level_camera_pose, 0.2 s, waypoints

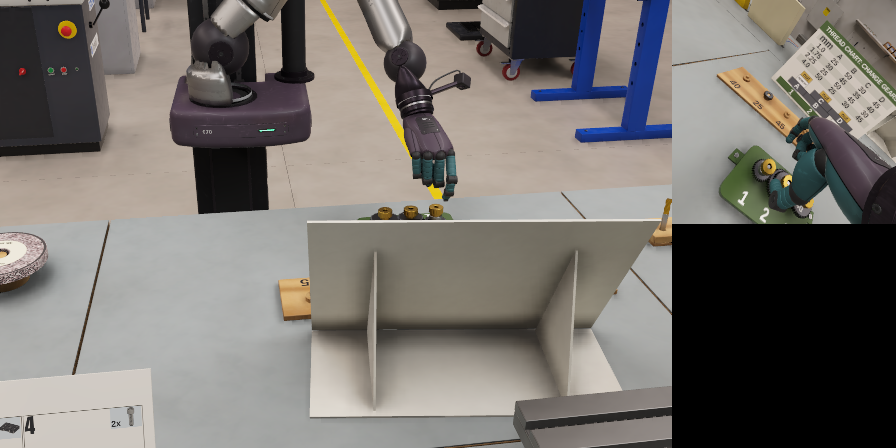R 180 605 1277, 4 100 -6, 29 -7 -95, 40, tips 15 9 115, 15 84 117, 6 44 74, -10 40 66, -22 40 59. Base. Camera 699, 0 47 88, 100 0 0
R545651569504600494529493405040t500500500i500500500m500500500r500500500l500500500 B500500500

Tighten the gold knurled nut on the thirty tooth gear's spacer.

R545643568511599488547484413040m500500499
